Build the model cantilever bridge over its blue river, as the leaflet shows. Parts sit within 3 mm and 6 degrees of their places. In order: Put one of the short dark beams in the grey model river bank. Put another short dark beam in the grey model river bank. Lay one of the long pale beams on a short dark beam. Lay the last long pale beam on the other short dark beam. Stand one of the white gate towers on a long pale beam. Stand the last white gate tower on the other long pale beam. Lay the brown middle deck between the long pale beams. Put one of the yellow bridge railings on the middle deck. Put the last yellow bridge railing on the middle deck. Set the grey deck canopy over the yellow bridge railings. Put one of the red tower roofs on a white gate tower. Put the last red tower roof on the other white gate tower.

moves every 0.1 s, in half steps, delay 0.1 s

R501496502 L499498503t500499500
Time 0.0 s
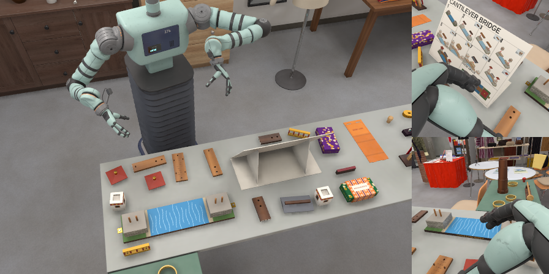C550 R413788504577563508514496401081t513490603i518589604m503590605e337794578 L514772546460564434408469525081t513510603i518411604m503411605e569740623

R508496499497496499500t500505501i500495501m500495500 Lt500495501i500505501m500505500
R519494492491488499500 Lt500496501
R533492485487480501500t500504501m500495500 Lt500496501m500505500
R545490477483476500500t500505501i500498501m500499500 Lt500494501i500502501m500500501
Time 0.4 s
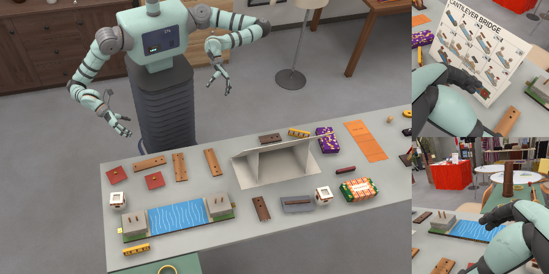C550 R417787502576564511523490403078t513494604i518584605m503585605e339795573 L514772546460564434408469525078t513506604i518416605m503415605e569741622

R552488474481474501500t500501500i500499500m500499500 L501496502t500499500i500501500m500501500
R557486475479474502500e541504442
R562484473479474502500e548504442
R566486471479474502500i500501500e551500438 Li500499500
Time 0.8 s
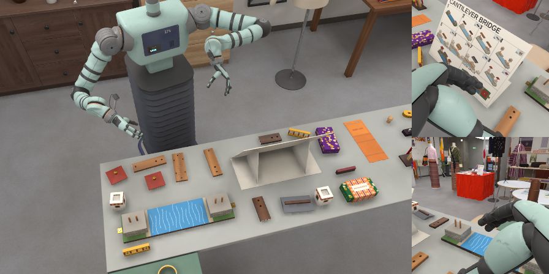C550 R428785497573566516540478411075t513496605i518583606m503584605e345795564 L514772546460564434408469525075t513504605i518417606m503416605e569740623

R568486470477474503500i500501500e555496439 Li500499500
R571484469477474503500e559492439
R575482467478476505500e566486439
R577484466478476505500
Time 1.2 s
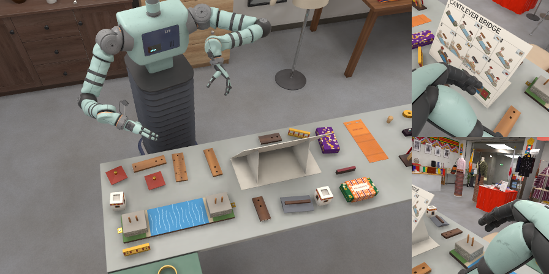C550 R444783489568571520557466426076t513495604i518584606m503584605e357794550 L514772546460564434408469525076t513505604i518416606m503416605e569740623

R578484468478476505500
R576482469476476505500
R571482469476476505500
R568482470479476506500
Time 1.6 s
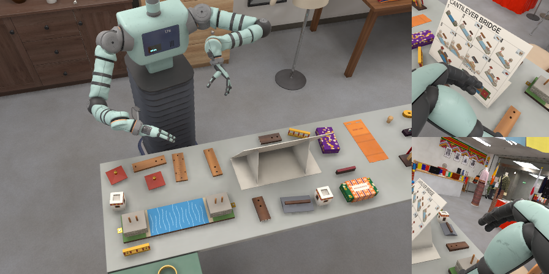C550 R461780482561577520572457445076t513495604i518584606m503584605e373789537 L514772546460564434408469525076t513505604i518416606m503416605e569740623

R562482473479476506500
R555484476478476505500
R545486477480474504500
R539488480482474503500
